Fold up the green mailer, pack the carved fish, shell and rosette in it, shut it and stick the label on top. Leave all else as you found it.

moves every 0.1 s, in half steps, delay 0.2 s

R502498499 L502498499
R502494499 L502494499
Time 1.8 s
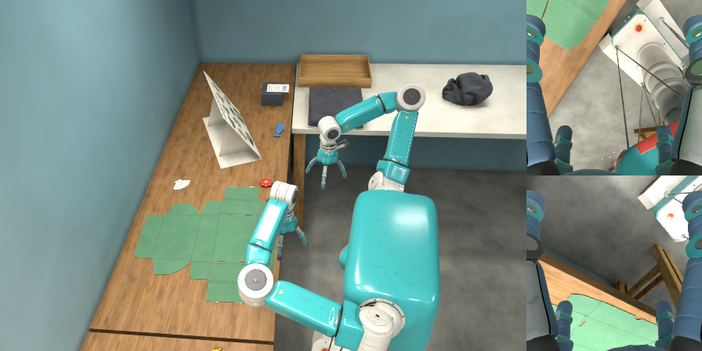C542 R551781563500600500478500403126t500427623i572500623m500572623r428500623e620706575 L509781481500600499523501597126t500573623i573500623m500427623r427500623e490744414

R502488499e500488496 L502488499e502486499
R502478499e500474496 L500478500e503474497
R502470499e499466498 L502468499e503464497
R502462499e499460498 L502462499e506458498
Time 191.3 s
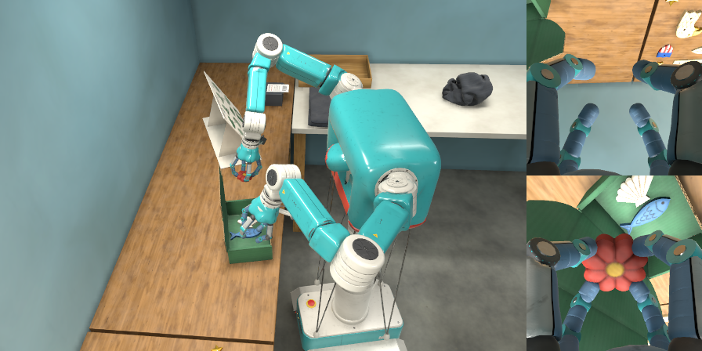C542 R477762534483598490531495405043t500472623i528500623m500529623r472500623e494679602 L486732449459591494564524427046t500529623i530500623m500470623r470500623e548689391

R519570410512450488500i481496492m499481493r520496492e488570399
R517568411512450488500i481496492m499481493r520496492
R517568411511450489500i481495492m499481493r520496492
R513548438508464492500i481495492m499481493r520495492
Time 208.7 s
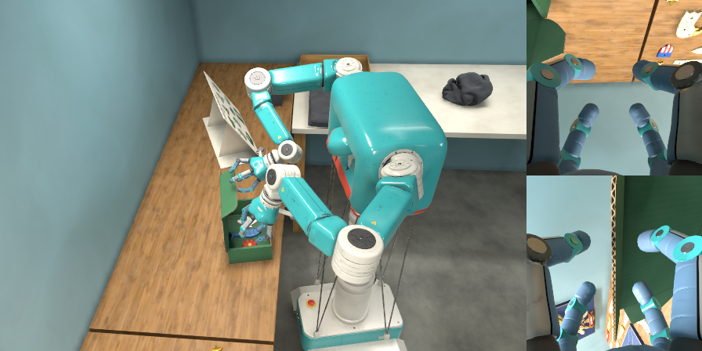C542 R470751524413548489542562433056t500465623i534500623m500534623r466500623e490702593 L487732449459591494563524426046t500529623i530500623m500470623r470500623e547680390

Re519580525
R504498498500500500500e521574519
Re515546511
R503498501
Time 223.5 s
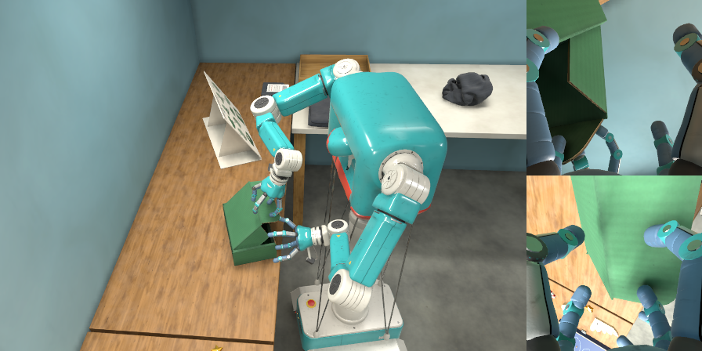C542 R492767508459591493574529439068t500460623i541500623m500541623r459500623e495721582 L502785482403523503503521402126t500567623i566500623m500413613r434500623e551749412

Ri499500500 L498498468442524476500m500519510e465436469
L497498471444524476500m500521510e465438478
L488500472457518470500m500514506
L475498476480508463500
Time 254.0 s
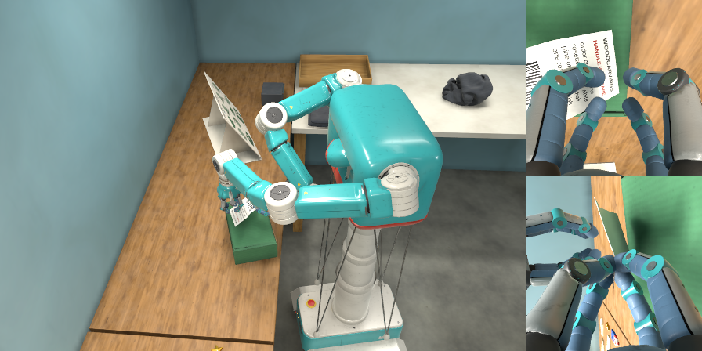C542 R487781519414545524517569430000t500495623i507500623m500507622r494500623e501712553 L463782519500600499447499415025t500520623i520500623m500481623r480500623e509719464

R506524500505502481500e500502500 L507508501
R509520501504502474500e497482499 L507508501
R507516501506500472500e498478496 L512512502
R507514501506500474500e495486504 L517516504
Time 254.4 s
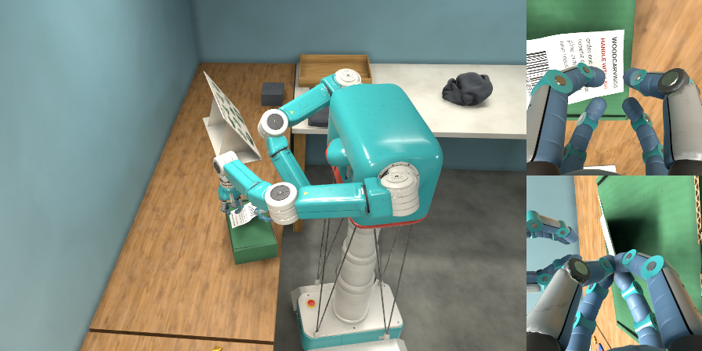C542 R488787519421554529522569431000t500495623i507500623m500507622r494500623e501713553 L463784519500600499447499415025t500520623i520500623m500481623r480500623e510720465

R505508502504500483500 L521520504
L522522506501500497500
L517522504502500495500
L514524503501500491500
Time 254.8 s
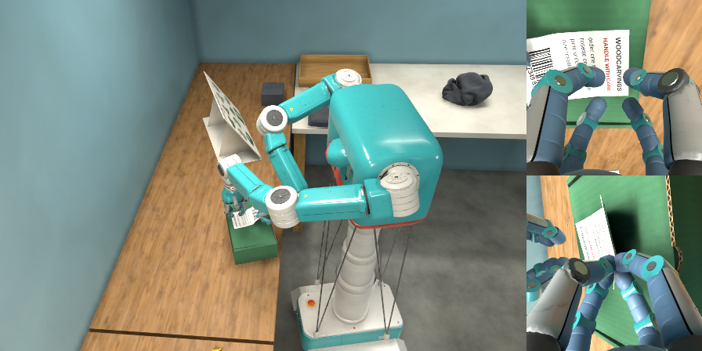C542 R489791519430564531532567434000t500495623i507500623m500507622r494500623e500712554 L467789520500600499447499415025t500520623i520500623m500481623r480500623e510723463

L512526502502500490500
L510524502502500490500
L504518500
L503516501
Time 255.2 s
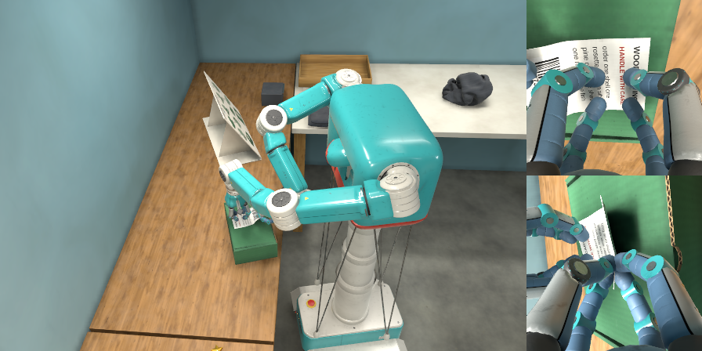C542 R489791519430564531533567434000t500495623i507500623m500507622r494500623e500712554 L470795520507600501447504415025t500520623i520500623m500481623r480500623e512727466

L503514501
L503516501
L503518501500500500500
L504518500500500504500t500502501
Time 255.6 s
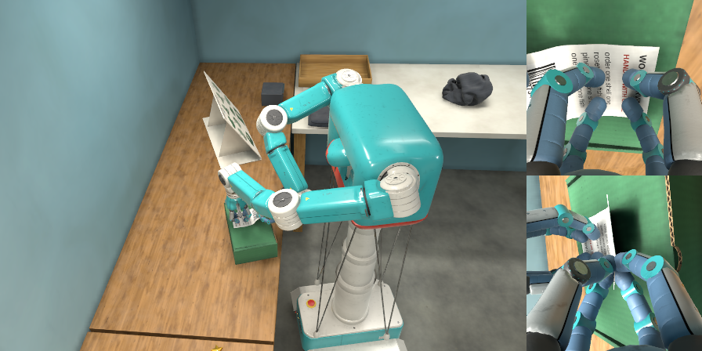C542 R489790519430564531532568434000t500495623i507500623m500507622r494500623e500712554 L470797520507600500447504415024t500519623i520500623m500481623r481500623e512728467

L504516500496500512500m500499500r498500501
L504516500495500519500
L504516500497500523500t500503502r498500502e498500479
L504516498496500521500
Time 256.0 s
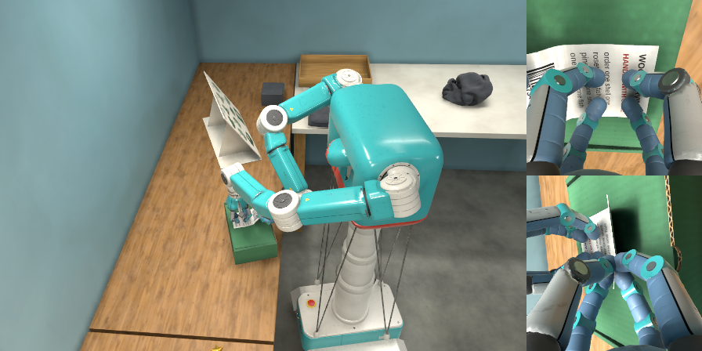C542 R489791519430564531533567434000t500495623i507500623m500507622r494500623e500712554 L470797521500600498447499415024t500519622i519500622m500481622r481500622e512728464

L501516497497500514500m500498502r499500500
L501516497498500505500t500499499i502500502m500497502r501500499
L498516496498500496500i503500503m500496503
L498516496501500491500
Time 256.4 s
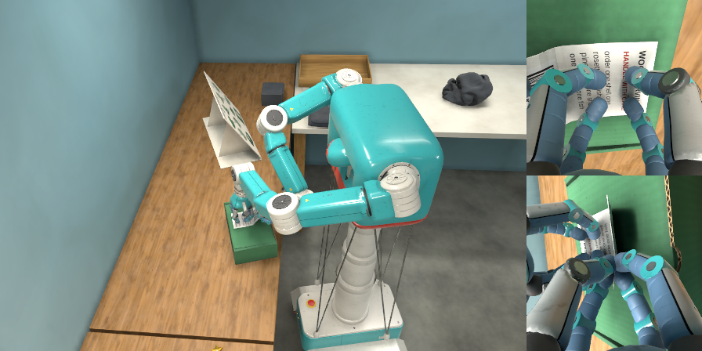C542 R489791519430564531533567434000t500495623i507500623m500507622r494500623e500712554 L470797521488599497447491416026t500521624i518500621m500482621r480500624e511726462

L498516496501500493500i504500504
Lm500495503
Lm500494503
Li505500503m500494503
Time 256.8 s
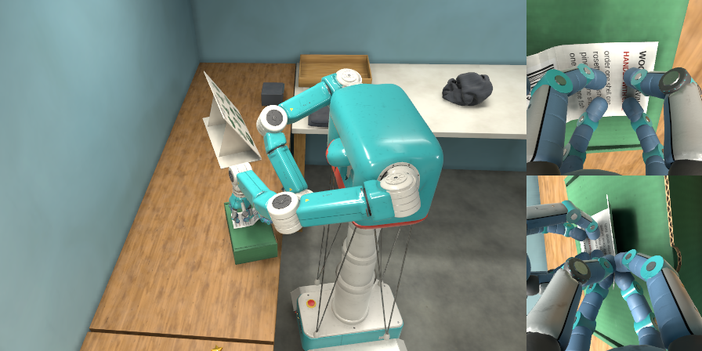C542 R489791519430564531533567434000t500495623i507500623m500507622r494500623e500712554 L470797521494600498447495416024t500520623i518500622m500482622r480500623e511726463

R500498500 Li506500504m500493504
hold
Li507500504
Lm500492504
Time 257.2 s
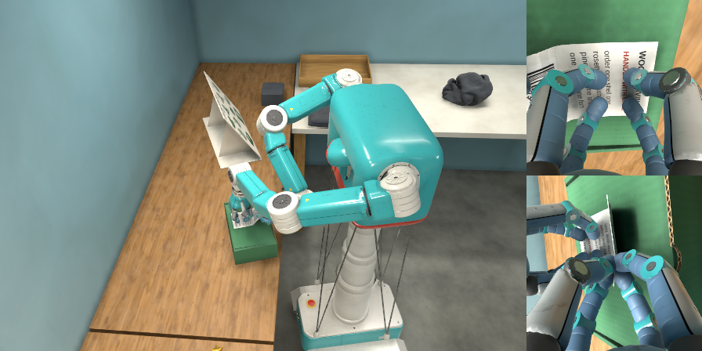C542 R489791519430564531533567434000t500495623i507500623m500507622r494500623e501712554 L470797521494600498447495416024t500520623i518500622m500482622r480500623e511726463

R500498500 Li508500504m500491504
hold
Li509500504m500490504
Ri482500488m500485491r524500482
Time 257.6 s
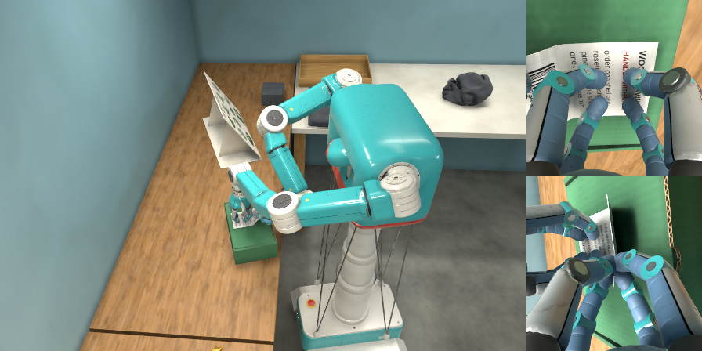C542 R489791519430564531533567434000t500495623i507500623m500507622r494500623e501712554 L470797521494600498447495416024t500520623i518500623m500483623r480500623e511726463

Rt500521484i483500489m500486492r522500483 Li510500504m500489504
Rt500510493i492500495m500494496r510500493
Rt500498499i502500500m500501500r498500500 Lm500488504
Rt500497500i504500501m500503500r496500501 Li511500504
Rt500496499i505500500m500504500r495500500 Lm500487504
Rt500496500i506500500m500504500r495500500 Li512500504
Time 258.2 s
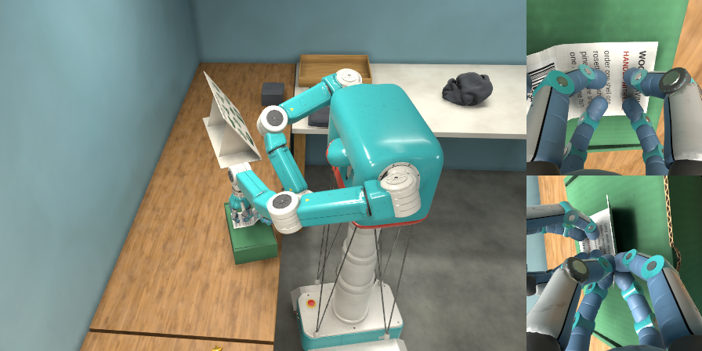C542 R489791519430564531533567434001t500493623i508500623m500508622r492500624e501712554 L470797521494600498447495416024t500520623i518500623m500482623r480500623e511726463

Rt500490500i511500500m500509500r492500500
Rt500490500i514500501r491500500 Li513500504m500486504
Ri514500501m500506501r494500500
Rt500497500i513500501 Lm500485504
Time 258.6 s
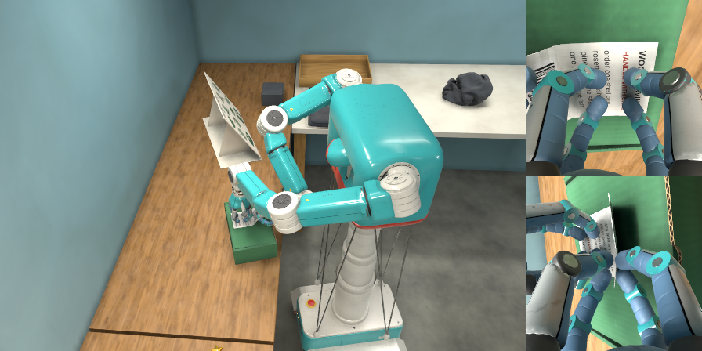C542 R489791519430564531533567434015t500486623i512500622m500514622r485500624e501712554 L470797521494600498447495416024t500520623i518500623m500482623r480500623e511726463

Ri512500502r499500500 Li513500504
R509496505
R518492501i501500502 Li513500504
R523492499t500501500i494500500
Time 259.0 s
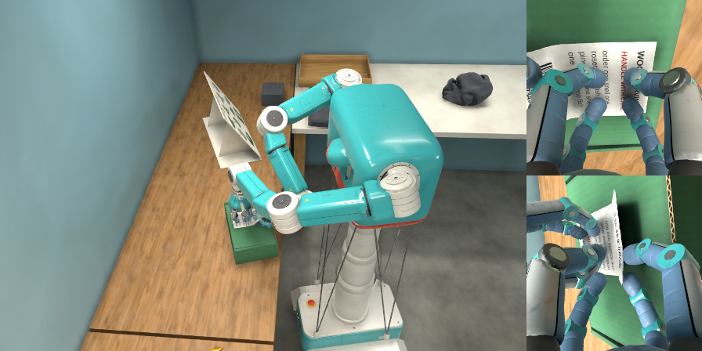C542 R489791519430564531532567434024t500481623i524500623m500518623r481500624e501712554 L470797521494600498447495416026t500520623i519500623m500481623r480500623e511726463

R523496499i492500500r501500500e502510499 Li513500505m500486505
R525494498e502522504 Li514500505
R529490497e503520501
R534482494e504514498
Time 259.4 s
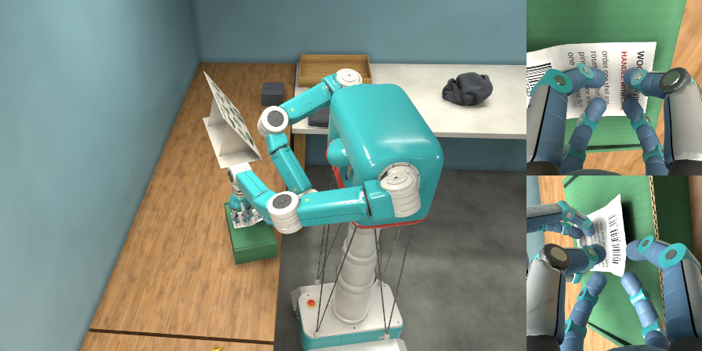C542 R494790519430564531532567434023t500481623i520500624m500518623r481500623e501714553 L470797521494600498447495416026t500520623i519500623m500481623r480500623e511726463

R538476493e506520498
R528480495e503514501 Lm500486504
Re502508499
R502498499
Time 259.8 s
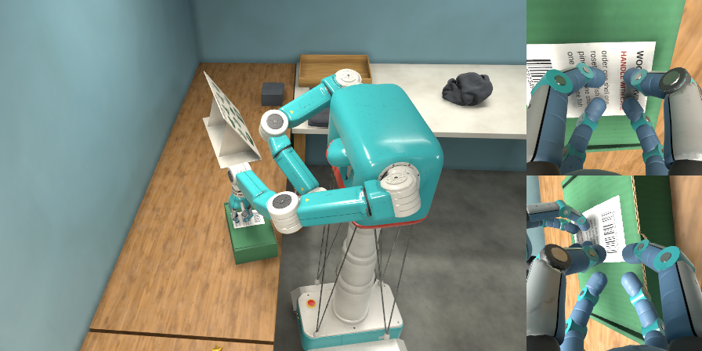C542 R502786518430564531533567434023t500482623i518500623m500518623r482500623e502718553 L470797521494600498447495416026t500520623i519500623m500480623r480500623e511726463

hold
hold
Li514500504
Li515500504
R497500499 Li515500505
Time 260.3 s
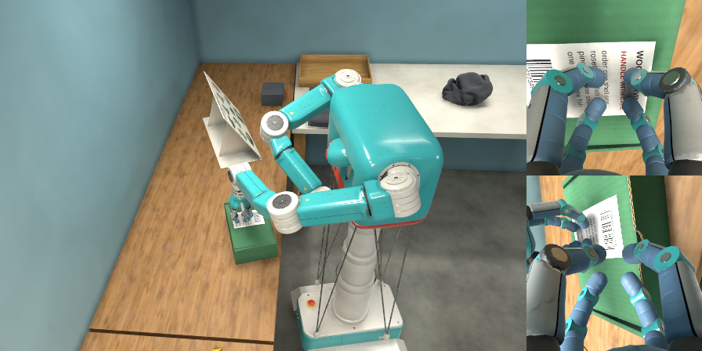C542 R503786518430564531532567434023t500482623i518500623m500518623r482500623e502718553 L470797521494600498447495416026t500520623i519500623m500480623r480500623e511726463

hold
hold
R499496507t500499500i501500500m500501500r499500500
R492486538493506499500t500491500i509500500m500509500r491500500e481464521 L503516497501500491500m500486505
R487476573486512497500t500487500i514500500m500513500r487500500e469426535 L500516496503500481500
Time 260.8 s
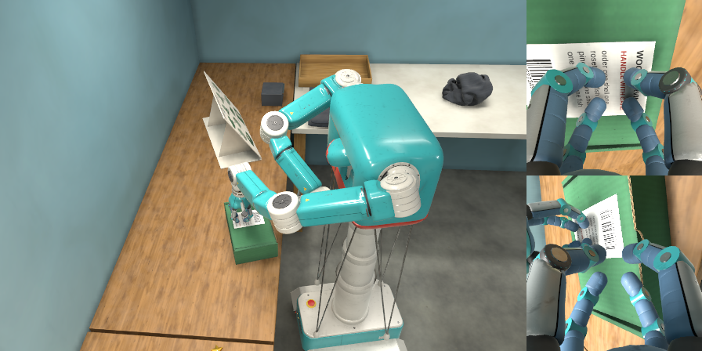C542 R503786518430564531532567434023t500482623i518500623m500518623r482500623e502718553 L470797521494600498447495416026t500520623i519500623m500480623r480500623e511726463

R485472589484514498500e469410541 L503516497503500481500
R488470590485514495500e475410545 L506516498504500488500e504508509
R488468590485514495500e476430562 L506510500m500489503e502508506
R488470590484514498500e472452583 L508500499497498499500i511500503m500490502
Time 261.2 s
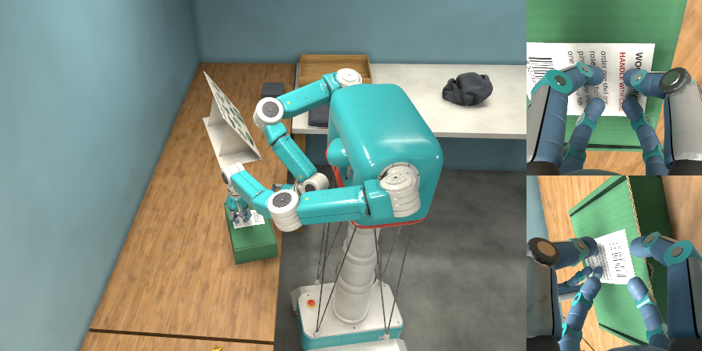C542 R500781533433568530528560425047t500470623i530500624m500530623r471500624e496700562 L469797521505600501447503415028t500519623i522500625m500478625r481500623e511726466

R488472590484514498500 L513486501497498503500i509500502m500493501
R488470590486514497500 L519470503498500510500i504500501m500497500
R489470589486512497500 L533466506498500510500i493500497m500507497
R491472582486512497500 L546478511i489500496m500510496
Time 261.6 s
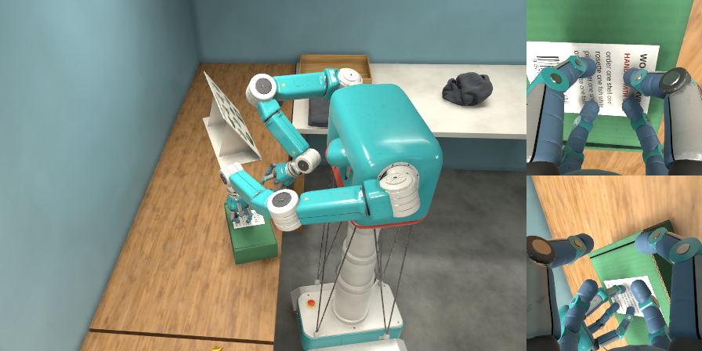C542 R497775553438573528521550416049t500469623i532500624m500531623r469500624e491690582 L471795521504600500448502415037t500520623i532500627m500469627r481500623e511725463

R496482552491508499500 L550492512i490500496m500510497
L547504509i494500498
L533514506501500497500
R499498498 L519522505501500493500
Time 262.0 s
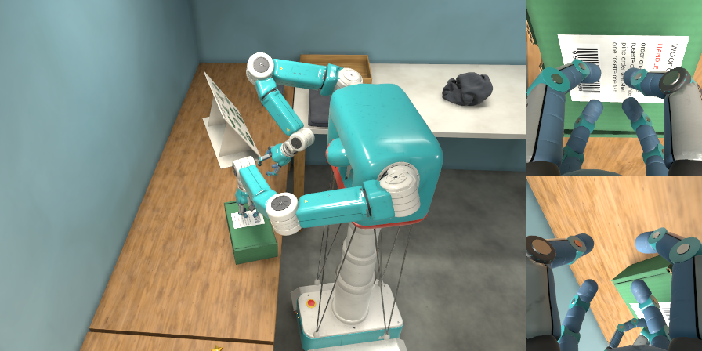C542 R495771567441577525515542410049t500469623i532500624m500531623r469500624e491685598 L480791523501600499448500415028t500520623i522500624m500478623r481500623e511726459

L510522504
L505518502501500497500
L502514499
L502512499
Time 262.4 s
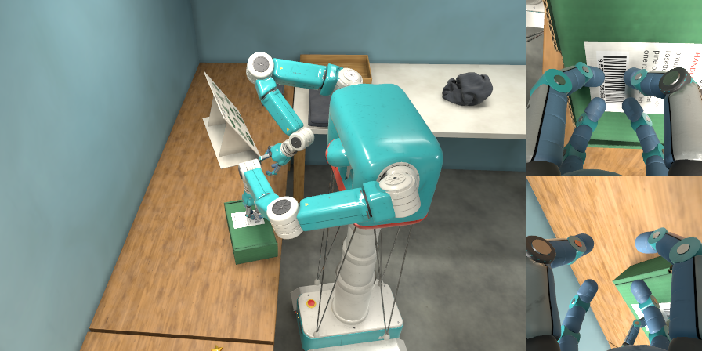C542 R495771567441576526515542411049t500469623i532500624m500531623r469500624e491685597 L484796524504600500448502415026t500520623i520500623m500480623r481500623e512729459

L503512501501500502500
L503512501499500503500r499500501
L504512500498500510500t500501501
L504512500495500515500t500499500i496500498m500504498r502500499
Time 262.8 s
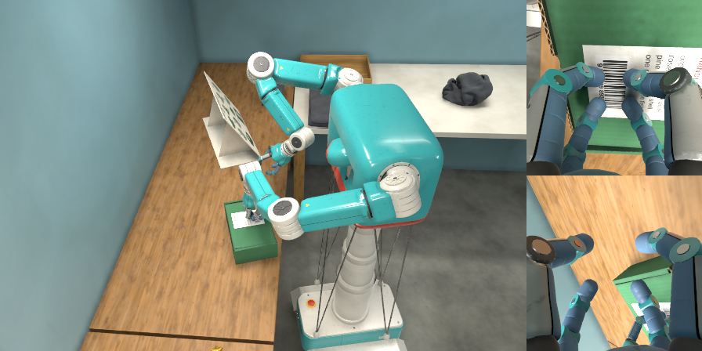C542 R495771567441576526515542411049t500469623i532500624m500531623r469500624e491685597 L484797524503600500448501415025t500519622i520500623m500480623r481500622e512729459

L504510500496500517500t500496498i491500496m500509496r507500497
L502510499497500519500t500494497i490500496m500510496r508500496
L502508499496500512500t500495498r507500497
L502506499498500505500i496500499
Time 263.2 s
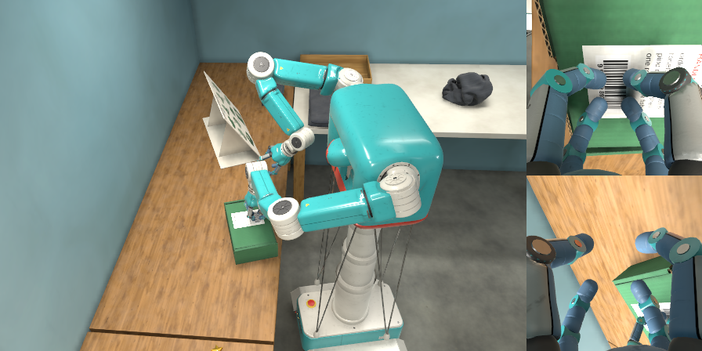C542 R495771567441576526515542411049t500469623i532500624m500531623r469500624e491685597 L484798524491600497448493415018t500517621i515500620m500486620r485500621e512729458

Li499500500m500501500r502500500
R503498501 Lt500500501i502500502m500498502r499500501
Lt500501501i504500502m500496502r497500502
Lt500502502i506500503m500494503r495500502
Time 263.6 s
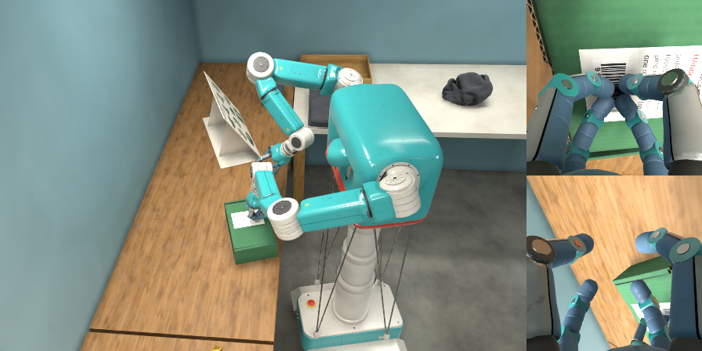C542 R495771567441576526515542411049t500469623i532500624m500531623r469500624e491685597 L484798524487599496449489415010t500514620i509500618m500491618r490500619e512729459

L503502501t500500501i501500502m500499502r500500501
L503496501501500497500t500490496i488500494m500512494r514500493
L500488500501500493500t500480487i474500481m500526481r528500479
L498480501503500492500t500475482i469500472m500531472r532500471
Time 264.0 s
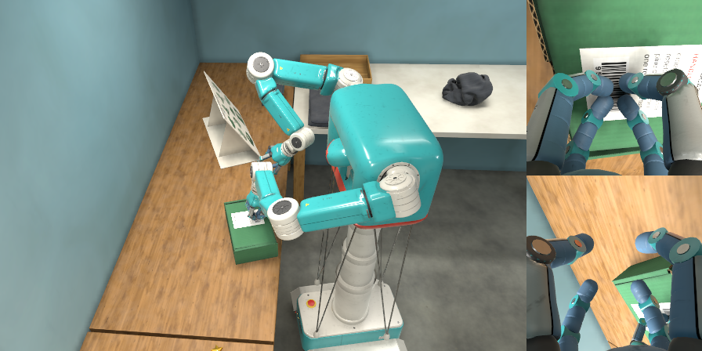C542 R495771567441576526515542411049t500469623i532500624m500531623r469500624e491685597 L484798524488599496448490415008t500513620i509500619m500492619r490500620e512728459

L498478501503500492500t500481485i472500474r528500474
L497484499501502493500t500506506i505500506m500496505r494500506
Lt500506506r494500506
Lt500504505i504500505m500497504r496500505
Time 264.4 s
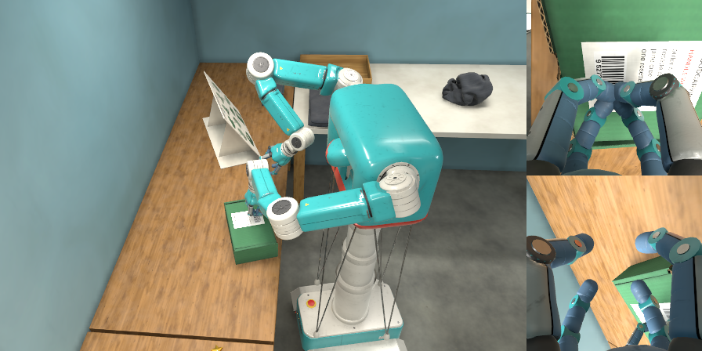C542 R495771567441576526515542411049t500469623i532500624m500531623r469500624e491685597 L484795524494600498448495415001t500507619i505500618m500493619r494500618e511727458

Lt500498502i498500502m500502502r501500502
L500496500t500495501i496500501m500504501r503500501
L496496500501500497500t500494500i495500500m500505500r505500500
L493494499502498495500t500494499i495500499m500506499r506500499
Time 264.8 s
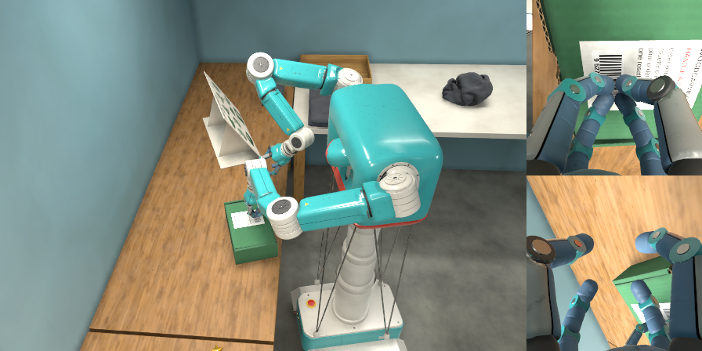C542 R495771567441576526515542411049t500469623i532500624m500531623r469500624e491685597 L483794524494600498447495415005t500509624i508500624m500491624r491500623e511727458

L490496498503498492500t500494497i491500496m500508496r507500497
L490500496501500493500t500494497m500509496r508500496
L493504499t500494497i491500496
L496508500
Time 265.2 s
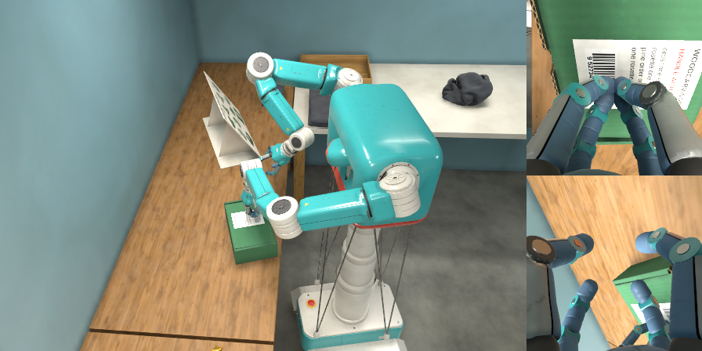C542 R495771567441576526515542411049t500469623i532500624m500531623r469500624e491685597 L481794523499600499448499415001t500507624i507500625m500493624r493500624e511727459

L500512500502500499500
L502512499
L502512499500500500500i491500495
L500514500t500491495i488500493m500512493r511500494
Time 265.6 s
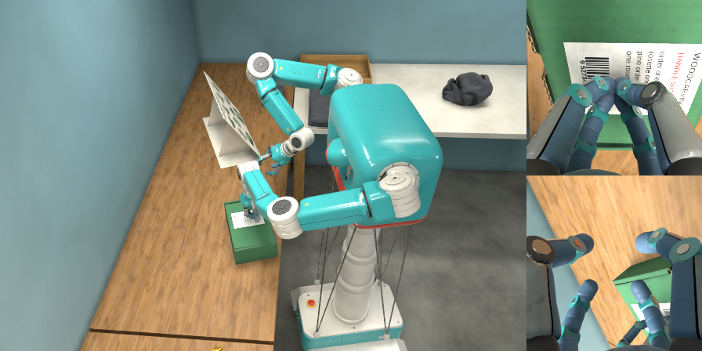C542 R495771567441576526515542411049t500469623i532500624m500531623r469500624e491685597 L481797523500600500448500415001t500507624i507500625m500493625r493500624e512729459

L500514500t500480486i472500478m500528478r527500479
Lt500470475i461500460m500539461r538500462
Lt500469472i459500455m500540456r539500457
Lt500470473i460500456r539500458
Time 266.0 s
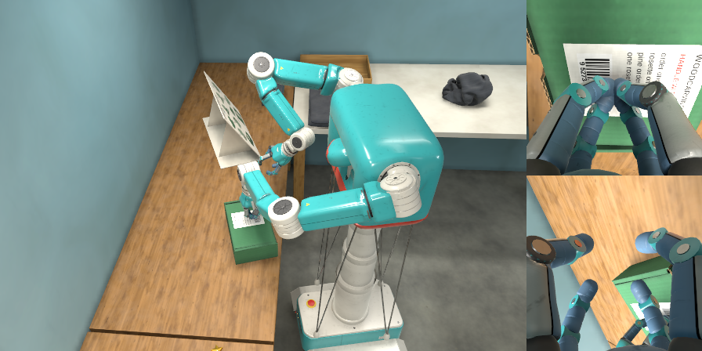C542 R496771567441576526515542411049t500469623i532500624m500531623r469500624e491685597 L481797523500600500448500415000t500505623i505500623m500495623r495500623e512729460

Lr538500459
Li460500457
L502514499
L502516499
L500518500
hold
L502514499
L502506499
L502496499
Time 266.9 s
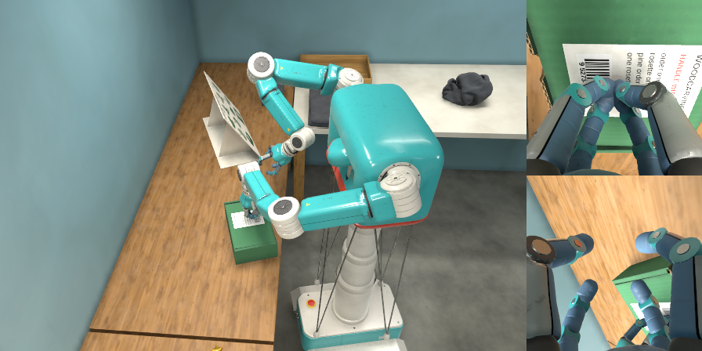C542 R496771567441576526515542411049t500469623i532500624m500531623r469500624e491685597 L481797523500600500448499415000t500505623i505500623m500495623r495500622e512729460

L504486500
L510480502
L517484504
L523490503
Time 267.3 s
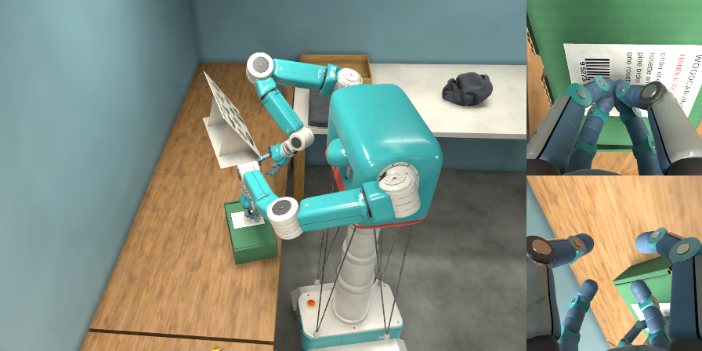C542 R495771567441576526515542411049t500469623i532500624m500531623r469500624e491685597 L481796523500600500448500415000t500505623i505500623m500495623r495500622e511728459

L526496504
L524500505
L515506505
L508510503t500472475i461500459m500538459r537500461
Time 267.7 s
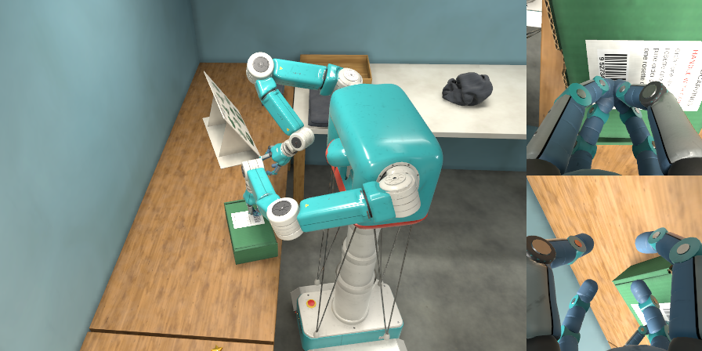C542 R495771567441576526515542411049t500469623i532500624m500531623r469500624e491685597 L486794524500600500448500415000t500505623i505500623m500495623r495500622e512728458

L504514500t500477481i467500469m500533469r531500471
L502514499t500483487i474500479m500526479r524500481
L503514501t500489492i482500488m500517488r516500489
L503514501t500496497i492500496m500507495r506500496
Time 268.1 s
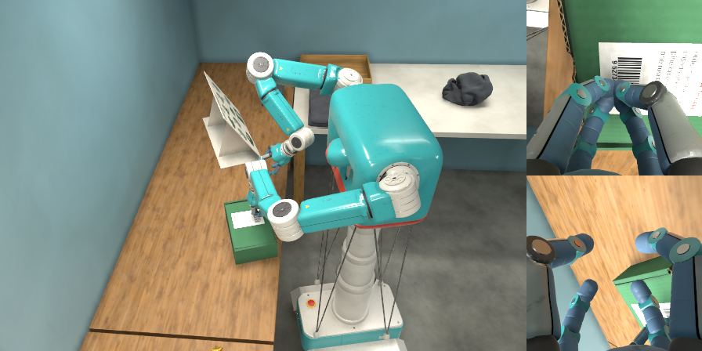C542 R495771567441576526515542411049t500469623i532500624m500531623r469500624e491685597 L487797525500600500448500415000t500505623i505500623m500495623r495500623e512730458

L503516501t500489492i483500488m500517488r516500489
Lt500477483i468500473m500532473r530500474
Lt500470474i461500458m500539458r538500459
L502516499
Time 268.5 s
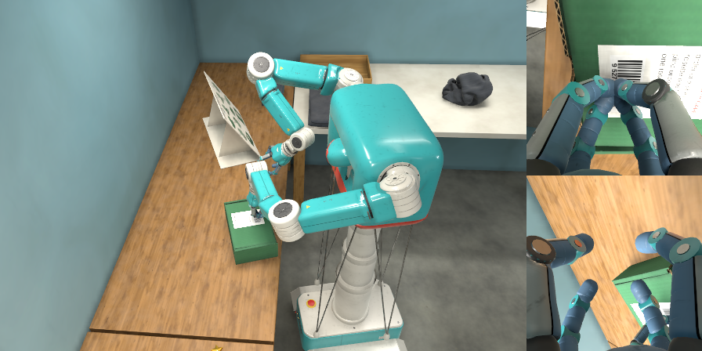C542 R495771567441576526515542411049t500469623i532500624m500531623r469500624e491685597 L487798525499600500448499415000t500506622i505500622m500494622r494500622e512730459

Lt500471475i461500459m500539459r537500461
Lr537500461
L500508500t500473477i463500462m500537462r535500464
L502488499t500489490i479500482m500521482r519500483
L501464497t500513500i508500498m500491498r490500499
L500440496500498500500t500526501i526500501m500474501r474500501
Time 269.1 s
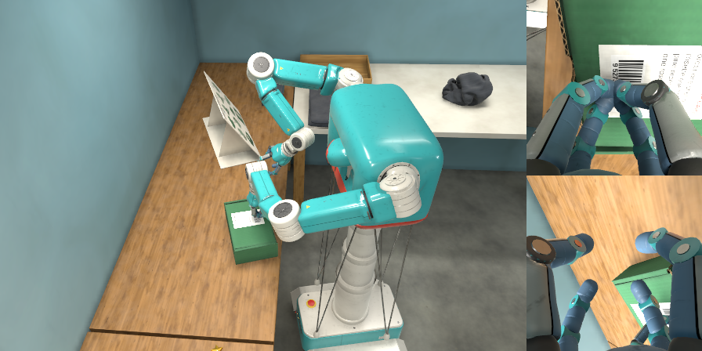C542 R495771567441576526515542411049t500469623i532500624m500531623r469500624e491686597 L487797525500600499448500415000t500506622i505500622m500494622r495500622e512730458

L501426487501492502500i526500502
L502422464502482506500e491456447
L502422438506470510500r491500501e497458419
L501424415508460514500
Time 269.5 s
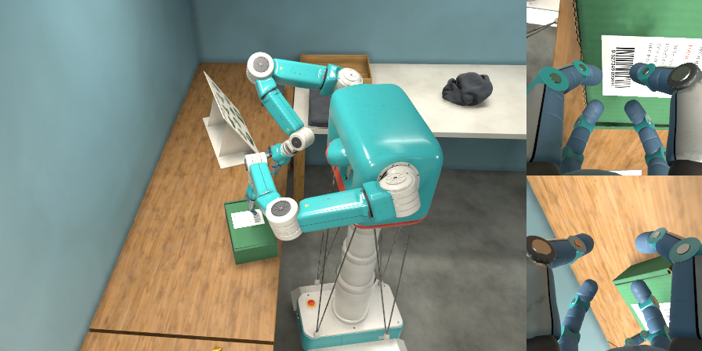C542 R495771567441576526515542411049t500469623i532500624m500531623r469500624e491685597 L487783521498600500454499411045t500530623i528500623m500472623r472500623e510722452

L502428402508454514500
L503430399508450514500
L503430399508450514500
L503430399509450516500
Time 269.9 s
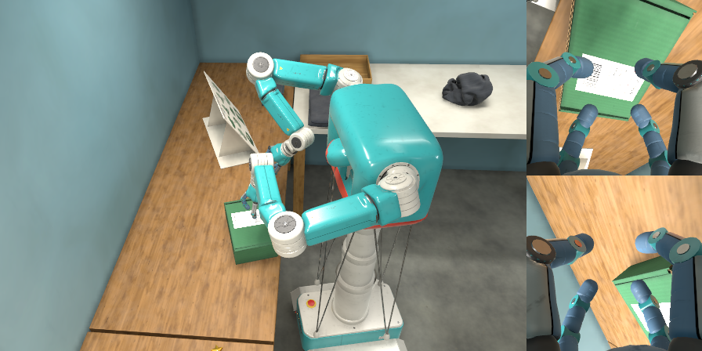C542 R495771567441576526515542411049t500469623i532500624m500531623r469500624e491685597 L487767501486599504486502401049t500531623i532500623m500469623r469500623e514715429

L503430399509450516500
L503428399508450514500
L503428399508450514500
L502430400509450516500
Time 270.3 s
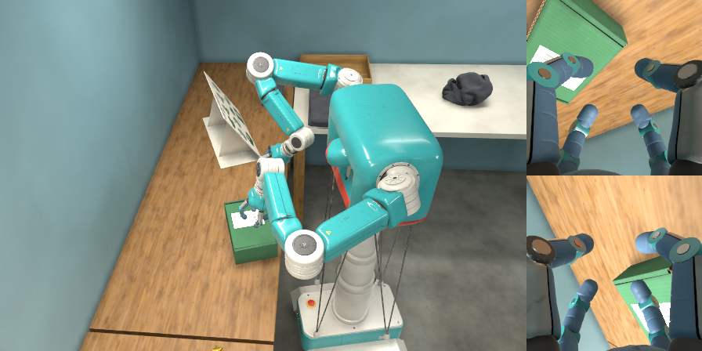C542 R495771567441576526515542411049t500469623i532500624m500531623r469500624e491685597 L487751478473596503524510403049t500531623i532500623m500469623r469500623e524708408

L502430400509450516500
L502430400508450514500
L501440415507458512500
L501468456503480507500
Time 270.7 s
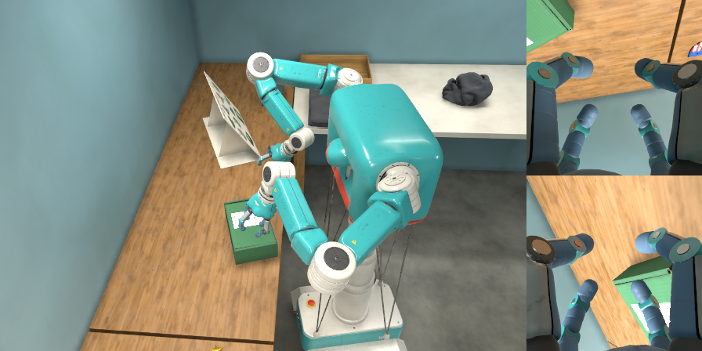C542 R495771567441576526515542411049t500469623i532500624m500531623r469500624e491685597 L486736455461592496557521420049t500531623i532500623m500469623r469500623e539700394

hold
L501498502
hold
hold
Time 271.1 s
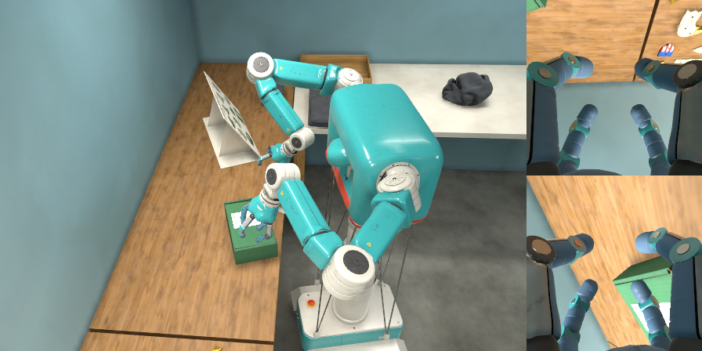C542 R495771567441576526515542411049t500469623i532500624m500531623r469500624e491685597 L486732449459591494563524426049t500531623i532500623m500469623r469500623e544697391

hold
hold
hold
hold
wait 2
